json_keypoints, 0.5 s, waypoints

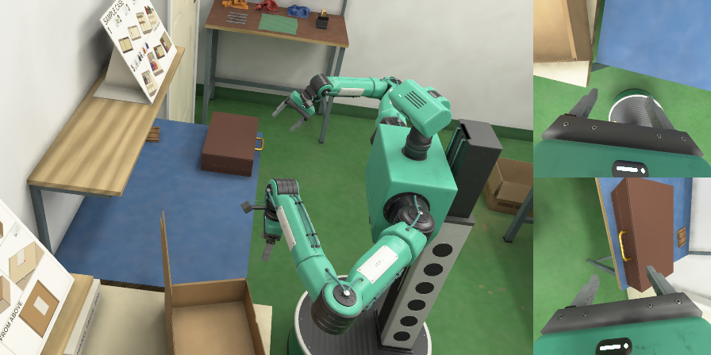R 447 -440 935, 57 11 -81, 82 1 58, 88. L 474 250 912, 11 6 -99, 7 -100 -5, 88. Base. Camera 537 1350 2007, -2 -79 -61, -99 -7 13
{"right": {"points": [378.9, -452.8, 1032.2, 403.4, -440.6, 903.6, 491.5, -439.3, 965.6]}, "left": {"points": [461.0, 243.2, 1031.0, 477.6, 196.6, 909.1, 469.7, 304.2, 914.7]}, "base": [0.0, 0.0, 0.000]}

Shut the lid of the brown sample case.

{"right": {"points": [378.1, -452.0, 1033.0, 402.9, -440.0, 904.4, 490.9, -438.7, 966.6]}, "left": {"points": [515.2, 249.1, 986.2, 535.5, 221.8, 859.1, 511.6, 325.2, 879.0]}, "base": [-0.2, 0.0, 0.000]}
